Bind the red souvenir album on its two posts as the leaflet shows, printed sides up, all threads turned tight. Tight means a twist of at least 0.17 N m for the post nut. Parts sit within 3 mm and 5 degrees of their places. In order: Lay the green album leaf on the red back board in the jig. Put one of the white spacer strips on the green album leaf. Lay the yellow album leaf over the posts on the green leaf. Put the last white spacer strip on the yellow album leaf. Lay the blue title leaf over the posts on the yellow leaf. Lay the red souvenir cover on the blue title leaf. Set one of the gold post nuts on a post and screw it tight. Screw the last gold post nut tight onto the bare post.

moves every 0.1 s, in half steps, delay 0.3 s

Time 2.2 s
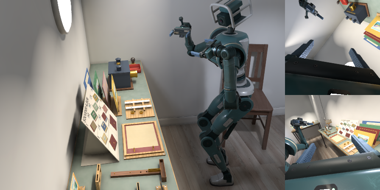C527 R561625732461507408408500539110e604682820 L578617637445507583426543448110e620687593

hold
R500496500 L500496500
R500486500e500484500 L500486500e500484500
R500470500e503470500 L500470500e501470501
R500456500e500458500 L500458500e500458500
R500448500e494450500 L500448500e497450494
R500450500e494452500 L500448500e497450494
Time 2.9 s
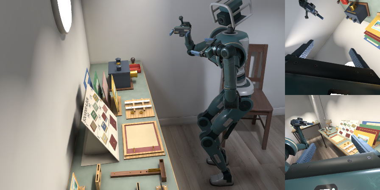C527 R561623732461507408408500539110e604681820 L578615637445507583426543448110e620686593

R500456500e500456500 L500456500e500456497
R500460500e500460500 L500460500e501460501
R500458500e500458500 L500458500e500458500
R500460500e500460500 L500458500e500460500
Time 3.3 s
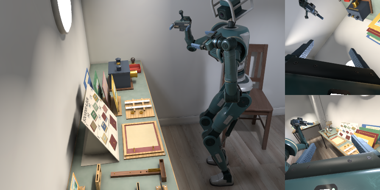C527 R561612732461507408408499539110e603671820 L578604637445507583426543448110e620676592

R500460500e500460500 L500460500e500460500
R500462500e500462500 L500462500e501462501
R500460500e500460500 L500462500e501462501
R500464500e503464500 L500464500e500464503
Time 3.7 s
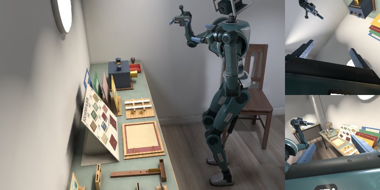C527 R561603732461507408408499539110e603662820 L578595637445507583426543448110e620667592

R500474500e508470500 L500474500e501474510
R500488500 L500488500
hold
hold
